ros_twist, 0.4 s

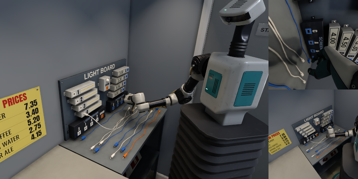R 293 -581 70, -41 -60 -69, 77 -63 10, 10, tips 15 29 125, 15 65 126, 7 43 75, -10 40 66, -21 39 59. Base. Camera 594 623 701, -24 -90 -38, -97 23 6

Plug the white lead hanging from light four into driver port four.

twist: {linear: {x: 0.027, y: -0.043, z: -0.041}, angular: {x: -0.02, y: 0.17, z: 0.23}}
gripper: {position: 0.010}
thumb: {thumb_x: 0.000, thumb_y: 0.000, thumb_z: 0.000}
index: {index_x: 0.000, index_y: 0.000, index_z: 0.000}
middle: {middle_x: 0.000, middle_y: 0.000, middle_z: 0.000}
ring: {ring_x: 0.000, ring_y: 0.000, ring_z: 0.000}
little: {little_x: 0.000, little_y: 0.000, little_z: 0.000}
cmd_vel: {linear: {x: 0.000, y: 0.000}, angular: {z: 0.000}}
